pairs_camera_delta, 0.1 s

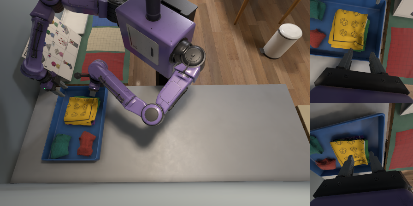R -531 -70 947, 22 46 86, 2 -89 46, 46. L -350 -75 935, -42 40 82, 4 -89 45, 50. Base. Camera 1757, -1 -42 -91

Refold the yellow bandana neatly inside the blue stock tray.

R: position x=+2 y=-11 z=-21 rotation rx=+0.5 ry=-0.7 rz=+0.3 grip=+12 | L: position x=+29 y=+9 z=-12 rotation rx=+1.3 ry=-3.9 rz=+2.4 grip=+9 | base forward=+0 left=+0 turn_left=+0.0
